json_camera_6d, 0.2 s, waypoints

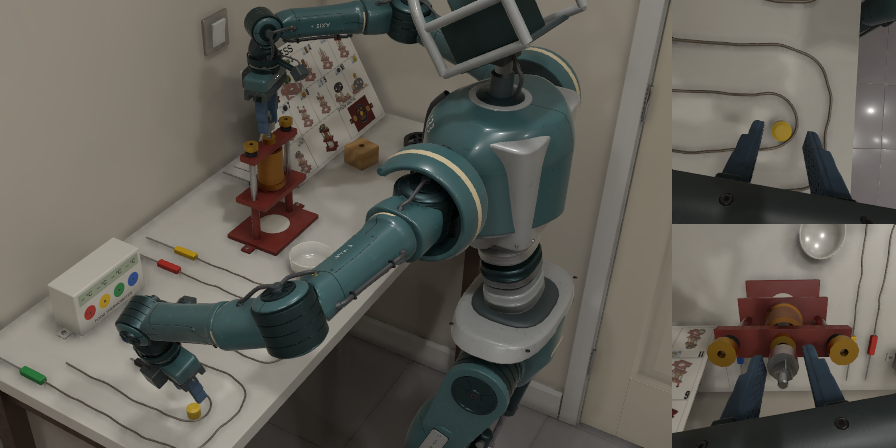R -140 -208 1880, 0 82 57, -33 54 -78, 37. L -246 276 1540, 23 63 75, 75 37 -54, 40. Base. Camera 2021, 0 -82 -57
{"right": {"position": [-0.140, -0.208, 1.880], "rotation": [0.944, 0.187, -0.271, -0.329, 0.538, -0.776], "gripper": 0.037}, "left": {"position": [-0.246, 0.276, 1.540], "rotation": [0.620, -0.685, 0.383, 0.750, 0.374, -0.545], "gripper": 0.040}, "base": [0.000, 0.000, 0.000]}

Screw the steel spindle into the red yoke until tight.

{"right": {"position": [-0.140, -0.208, 1.880], "rotation": [0.813, 0.333, -0.478, -0.583, 0.464, -0.667], "gripper": 0.016}, "left": {"position": [-0.246, 0.275, 1.540], "rotation": [0.615, -0.686, 0.389, 0.756, 0.373, -0.538], "gripper": 0.040}, "base": [0.000, 0.001, 0.000]}
